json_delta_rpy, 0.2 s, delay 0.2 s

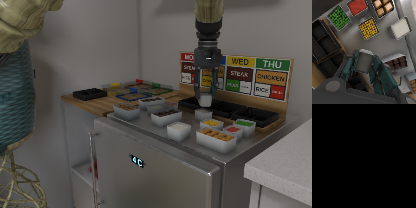R 683 -318 116, 0 0 -100, -81 58 0, 40. Base. Camera 76 -925 315, 53 80 -27, 83 -56 -1

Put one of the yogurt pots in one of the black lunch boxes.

{"arm": {"position": {"x": 19.7, "y": -1.0, "z": -2.1}, "rotation": {"roll": 0.0, "pitch": 0.2, "yaw": -7.9}, "grip": 0.34}}
